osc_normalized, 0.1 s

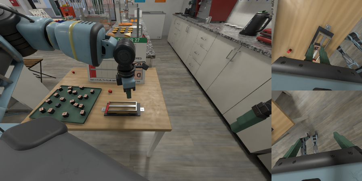R 400 -220 215, 0 0 -100, 0 -100 0, 110. L 475 191 108, 0 1 -100, -80 -60 -1, 19. Base. Camera 211 33 440, 64 29 -71, 41 -91 0

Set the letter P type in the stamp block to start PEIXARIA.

[0.000, 0.000, 0.000, 0.000, 0.000, 0.000, -1.00, 0.005, -0.029, -0.016, 0.013, 0.002, -0.067, 0.77, 0.000, 0.000, 0.000]
